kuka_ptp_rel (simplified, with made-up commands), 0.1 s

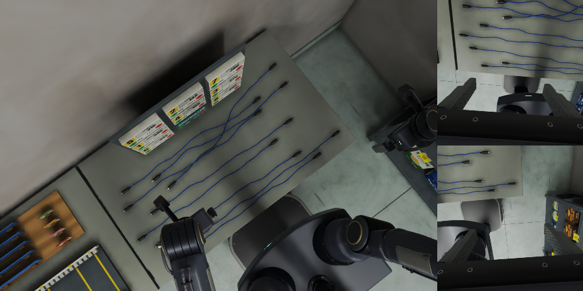R joints 50 -16 28 87 -11 99 -25, 280 -377 387, 0 0 -100, 0 -100 0, 110. L joints -23 10 -1 81 -18 96 21, 405 183 364, 0 0 -100, 0 -100 0, 110. Torso joints 542. Base. Camera 436 59 1260, 11 -6 -99, -60 -80 -2

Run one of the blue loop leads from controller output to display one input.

; hold
